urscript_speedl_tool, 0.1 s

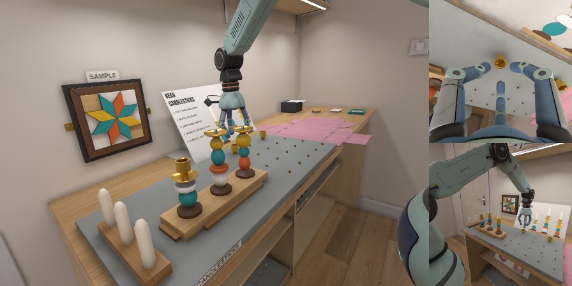R 51 208 742, 0 100 -1, 76 0 65, 40, tips 0 -28 146, 24 14 146, -24 14 147. Base. Camera 1109, -3 31 95, 100 9 0

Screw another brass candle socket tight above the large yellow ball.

speedl(in_tool([0.002, 0.000, 0.080, 0.00, 0.00, 0.00]), a=5)
rq_move(183)
set_thumb([0.000, 0.000, 0.000])
set_index([0.000, 0.000, 0.000])
set_middle([0.000, 0.000, 0.000])
set_base([0.000, 0.000, 0.00])
